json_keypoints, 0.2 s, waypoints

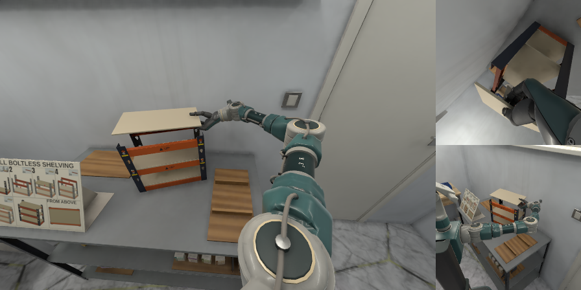R 548 -565 357, 78 53 33, 33 10 -94, 1, tips 15 40 124, 21 56 124, 3 56 124, -13 54 120, -27 57 109. Base. Head -58 36. Camera 98 -81 663, 42 -68 -60, -85 -53 0
{"arm": {"points": [453.7, -627.5, 317.5, 544.3, -565.6, 367.1, 551.2, -563.4, 347.3], "thumb": [14.5, 39.6, 123.6], "index": [20.7, 55.8, 124.3], "middle": [3.4, 55.5, 124.4], "ring": [-12.9, 53.8, 120.4], "little": [-27.4, 56.6, 108.9]}, "base": [0.0, 0.0, 0.000], "head": [-1.015, 0.635]}

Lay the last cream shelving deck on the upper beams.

{"arm": {"points": [454.0, -624.9, 302.3, 544.5, -563.3, 352.5, 551.1, -561.1, 333.8], "thumb": [14.9, 71.5, 106.6], "index": [19.9, 44.0, 119.7], "middle": [4.9, 46.1, 120.2], "ring": [-12.5, 51.0, 119.3], "little": [-27.3, 56.5, 108.9]}, "base": [0.0, 0.2, 0.000], "head": [-1.016, 0.635]}
